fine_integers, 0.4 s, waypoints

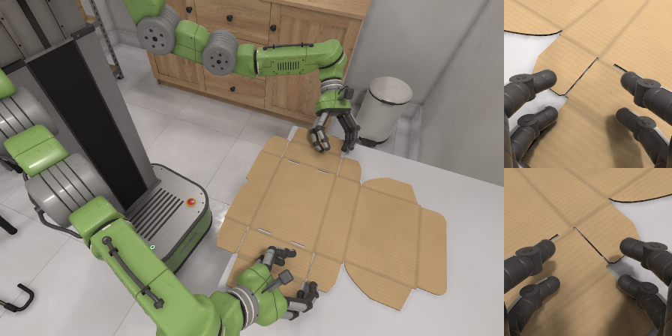R 708 -116 812, 31 76 -58, 88 -46 -13, 54, tips 18 -35 147, 18 35 147, -18 36 147, -18 -35 147. L 654 257 812, 48 -67 -57, -75 -65 13, 54, tips 18 35 147, 18 -35 147, -18 -36 147, -18 35 147. Base. Camera 716 -317 1383, -30 53 -79, 86 52 2
70775,-11553,81223,-20733,-11505,-9639,5384,1843,-3481,14690,1842,3503,14664,-1842,3556,14698,-1842,-3472,14663,65354,25704,81205,22295,-9307,10780,5350,1842,3489,14663,1842,-3461,14686,-1842,-3569,14683,-1842,3460,14686,0,0,0

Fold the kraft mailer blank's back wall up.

66476,-12018,81030,-20707,-11467,-9529,5449,1843,-3473,14689,1842,3474,14705,-1842,3505,14598,-1842,-3502,14706,61053,25085,81029,22273,-9256,10653,5369,1842,3482,14663,1842,-3482,14690,-1842,-3482,14690,-1842,3481,14689,-3,-9,-1
